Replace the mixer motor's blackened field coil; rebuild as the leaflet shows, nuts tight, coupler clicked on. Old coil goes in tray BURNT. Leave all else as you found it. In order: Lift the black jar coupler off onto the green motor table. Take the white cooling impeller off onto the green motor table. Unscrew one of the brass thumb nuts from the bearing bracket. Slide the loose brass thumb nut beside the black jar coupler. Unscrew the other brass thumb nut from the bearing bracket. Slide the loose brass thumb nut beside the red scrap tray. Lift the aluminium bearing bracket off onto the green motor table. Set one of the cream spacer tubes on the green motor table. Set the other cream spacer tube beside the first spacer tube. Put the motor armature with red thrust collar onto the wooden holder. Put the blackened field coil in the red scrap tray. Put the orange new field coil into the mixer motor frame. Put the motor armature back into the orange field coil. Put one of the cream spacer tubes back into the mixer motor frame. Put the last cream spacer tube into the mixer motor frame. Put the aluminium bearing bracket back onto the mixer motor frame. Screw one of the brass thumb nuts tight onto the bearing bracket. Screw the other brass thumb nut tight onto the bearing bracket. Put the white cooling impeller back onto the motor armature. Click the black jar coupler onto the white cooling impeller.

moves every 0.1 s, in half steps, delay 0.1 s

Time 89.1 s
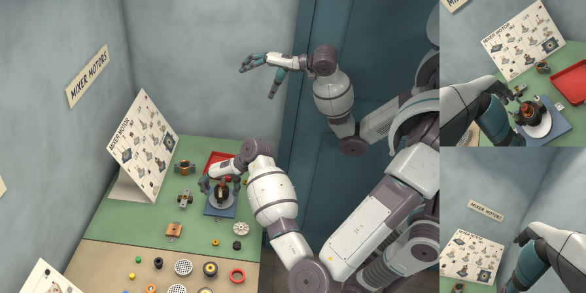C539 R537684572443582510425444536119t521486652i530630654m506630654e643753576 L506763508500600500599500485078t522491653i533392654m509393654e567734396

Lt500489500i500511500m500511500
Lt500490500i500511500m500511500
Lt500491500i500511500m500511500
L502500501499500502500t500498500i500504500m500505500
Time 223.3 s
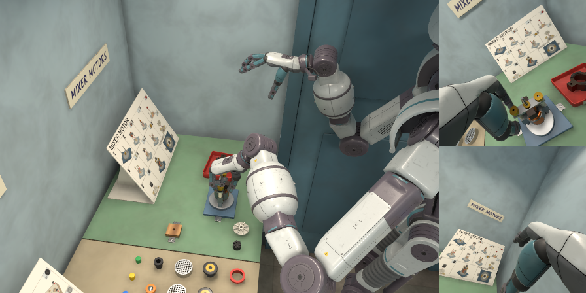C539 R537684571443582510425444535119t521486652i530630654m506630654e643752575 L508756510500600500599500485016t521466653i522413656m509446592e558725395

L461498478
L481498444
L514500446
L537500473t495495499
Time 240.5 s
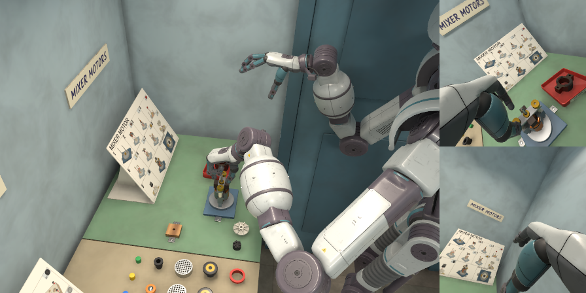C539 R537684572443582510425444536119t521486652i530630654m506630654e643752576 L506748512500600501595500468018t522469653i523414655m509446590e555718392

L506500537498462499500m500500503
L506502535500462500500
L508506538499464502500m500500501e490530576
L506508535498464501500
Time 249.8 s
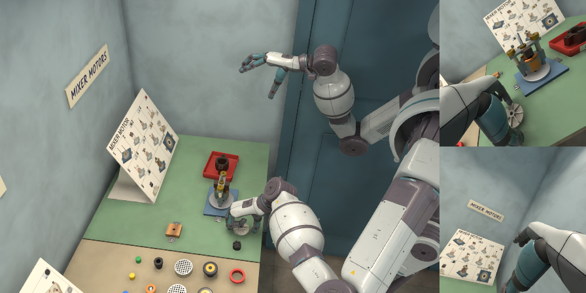C539 R537684572443581510426443536119t521486652i530630654m506630654e644752576 L525785483500600500599500486044t521486653i521399654m509446593e574714366

hold
hold
hold
hold
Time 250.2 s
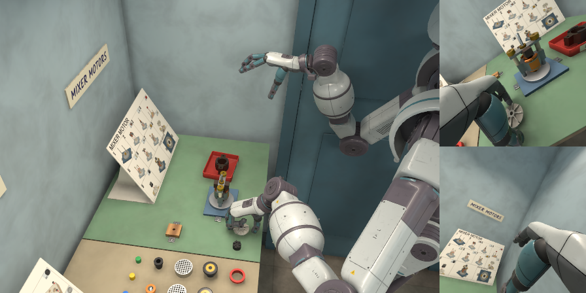C539 R537684572443582510425444536119t521486652i530630654m506630654e644752576 L525785483500600500599500486044t521486653i522399654m509446593e574714366

Lt501499500
Lt501498500i500502500
L496500501t500495500i500506500
L494502500t500491500i500509500
Lt500489500i500505500
Lt500496500i500504500
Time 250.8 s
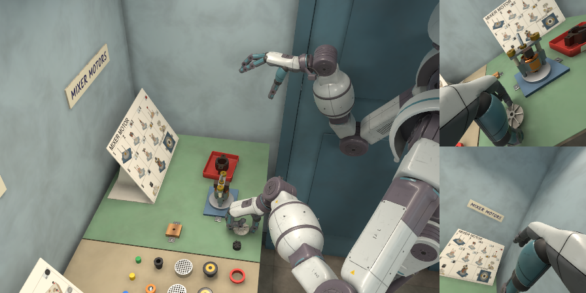C539 R537684572443582510426444536119t521486652i530630654m506630654e644752576 L524785483500600500599500486034t521480653i521406654m509446593e574714366

Lt500497500i500504500
Lt500501500i500500501
Lt500496500i500503500m500500499
Lt500492499i501506499m500500496
L500500500t500489498i501509498
L500494500i501508499m500500496
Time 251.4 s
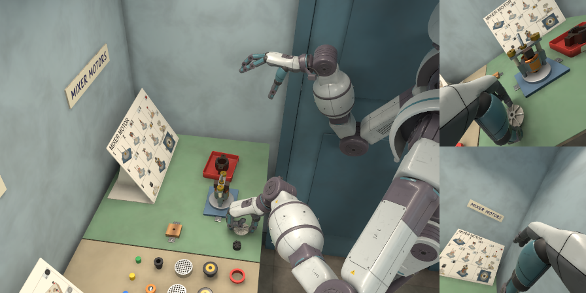C539 R537684572443582510425444536119t521486652i530630654m506630654e644752576 L525785483500600500599500486031t521478653i522408654m509445590e574714366

L498480501t501489499i501510499m500500496
L497452503m500500496
L495424511m500500496
L489406522m500500496
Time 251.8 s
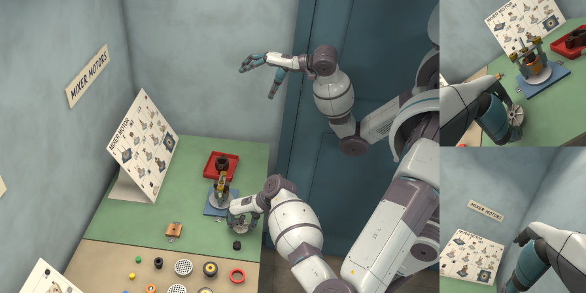C539 R537684572443582510425444536119t521486652i530630654m506630654e643752576 L524778483500600500599500486030t521477653i522408655m509445585e572712366

L481400536501502498500e462492529
L473402550m500500496e454506549
L465410563e451520569
L460422574e450532585
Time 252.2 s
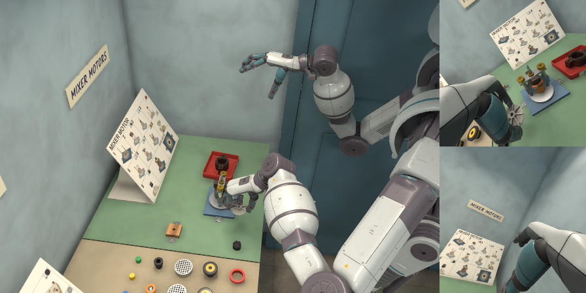C539 R537684571443582510426444536119t521486652i530630654m506630654e644752576 L520758491500600500599500485030t521477653i522408655m509445580e563713375

L456432581m500499499e447532597
L454444587e449530604
L452458584e454524601
L460474572
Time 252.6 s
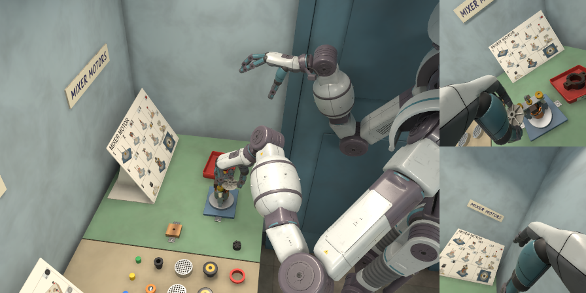C539 R537684572443582510425444536119t521486652i530630654m506630654e643752576 L511745508501600500599499485030t522477653i522408655m509445579e553718395

L473496550
L486510525
L494512507
hold
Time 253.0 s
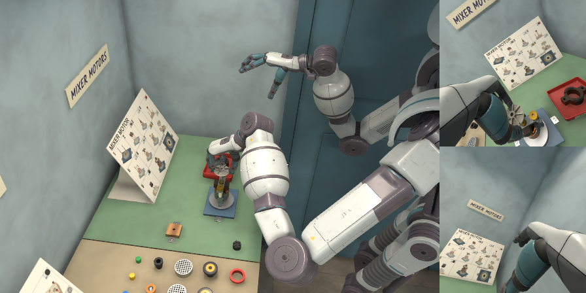C539 R537684572443582510425444536119t521486652i530630654m506630654e644752576 L505744517501600499599499485030t522477653i522408655m509444579e551721403

hold
hold
hold
hold
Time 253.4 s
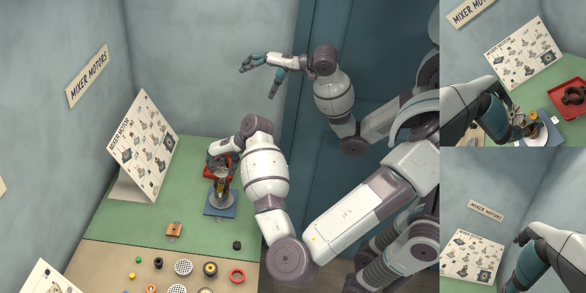C539 R537684572443582510426444536119t521486652i530630654m506630654e644752576 L505745517500600500599500485030t522477653i522408655m509444579e551721403

L500500500
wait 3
L502500501
L504502501
L502506501499500502500
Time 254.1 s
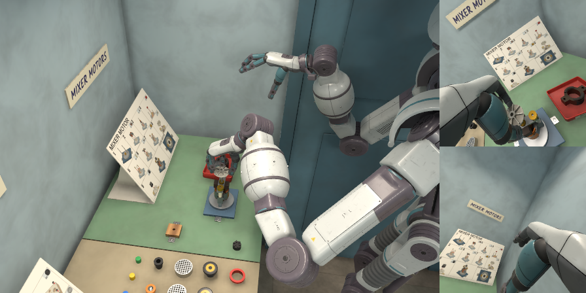C539 R537684572443582510425444536119t521486652i530630654m506630654e644752576 L506745517500600500599500485030t522477653i522408655m509444579e551721403

L500510500
L500510500
L500510500
L500508500
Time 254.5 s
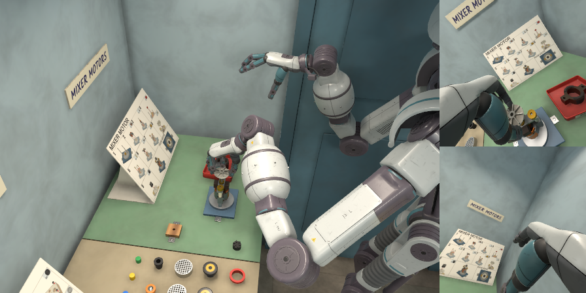C539 R537684572443582510425444536119t521486652i530630654m506630654e644752576 L506747517499600500599501485030t522477653i522408655m509444579e552722402

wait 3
Lt500495499i500505499
L500502500t500499500i500501500
Lt500501500i500499500
L500498500
